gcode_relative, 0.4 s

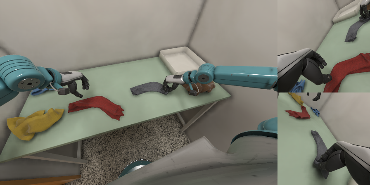R 452 -333 835, 10 7 -99, 83 55 12, 0, tips 14 36 125, 21 51 126, 4 50 126. L 523 103 943, 0 0 -100, -85 53 0, 32, tips 15 -23 124, 21 -71 125, 4 -70 125. Base. Head -22 52. Camera 158 -28 1305, 57 -23 -79, -38 -93 0

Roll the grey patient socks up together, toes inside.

T1 G91 G1 X3.9 Y2.9 Z15.0 A-6.8 B10.1 C1.1 S0.0
